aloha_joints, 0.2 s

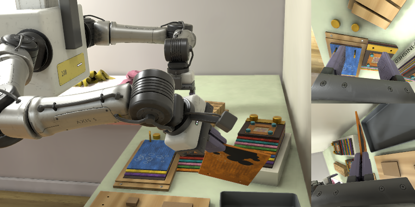R joints 65 66 -52 69 110 -68 -167, 619 -517 217, 53 51 -68, -12 -75 -65, 3. L joints 84 17 -88 104 84 -90 -3, 458 -15 133, 1 -3 -100, 100 0 1, 70. Torso joints 379. Base. Camera 690 -1206 524, -24 92 -30, 97 23 -6
[1.465, 0.294, -1.536, 1.807, 1.469, -1.569, -0.058, 0.74, 1.141, 1.154, -0.908, 1.209, 1.916, -1.178, -2.907, 0.03, 0.379, 0.000, 0.000, 0.000]

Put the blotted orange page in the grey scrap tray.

[1.465, 0.294, -1.536, 1.807, 1.470, -1.569, -0.058, 0.74, 1.148, 1.138, -0.902, 1.168, 1.911, -1.191, -2.949, 0.00, 0.379, 0.000, 0.000, 0.000]
